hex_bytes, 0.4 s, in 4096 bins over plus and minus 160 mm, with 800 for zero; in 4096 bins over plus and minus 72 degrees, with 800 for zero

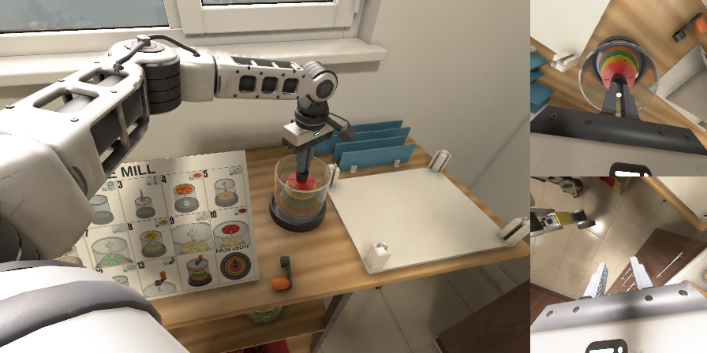R 380 217 34, 0 100 0, 56 0 83, 41. L 95 395 463, -1 100 1, -82 0 -58, 9. Base. Head 34 43. Camera 1354, 0 68 73, 100 0 0

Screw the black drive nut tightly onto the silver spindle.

800800800800800800A0D8097FD7F581C7F1D6BFFF800800800800800
